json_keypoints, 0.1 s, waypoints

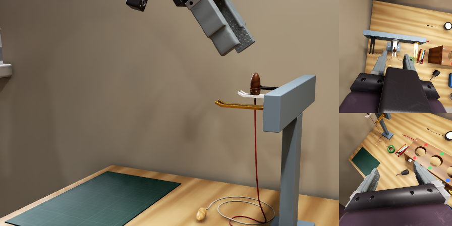R 293 -175 1072, 58 35 -73, 41 -91 -11, 94. L 543 95 1071, 51 -26 -82, -48 -88 -2, 46. Base. Camera 473 -495 1085, -3 98 -19, 100 3 -1
{"right": {"points": [223.1, -217.2, 1159.7, 269.6, -123.2, 1078.1, 316.4, -226.4, 1065.5]}, "left": {"points": [481.5, 125.7, 1169.2, 526.7, 65.9, 1069.8, 558.4, 124.0, 1071.3]}, "base": [0.0, 0.0, 0.000]}

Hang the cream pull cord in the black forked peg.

{"right": {"points": [222.7, -216.7, 1159.8, 269.3, -122.8, 1078.2, 316.1, -226.0, 1065.8]}, "left": {"points": [467.6, 133.6, 1163.3, 499.8, 78.3, 1056.6, 540.4, 130.3, 1062.4]}, "base": [0.0, -0.1, -0.001]}
